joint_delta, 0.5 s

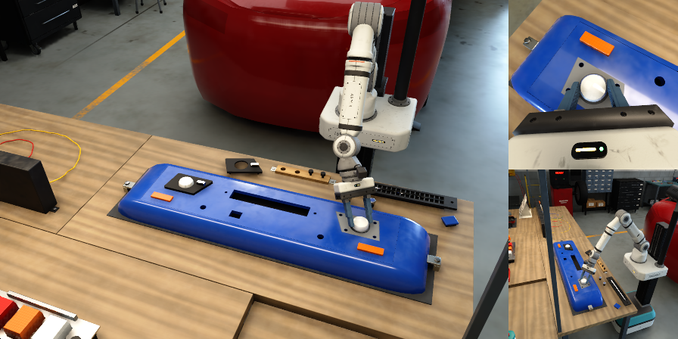R joints -6 36 113 -79 -19 -127, 659 133 97, 51 37 -78, 60 -80 1, 49. Torso joints 544. Base. Camera 1667 212 1060, -73 -30 -62, -36 93 -2

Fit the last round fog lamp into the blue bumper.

R501504500512497488529 B500500500
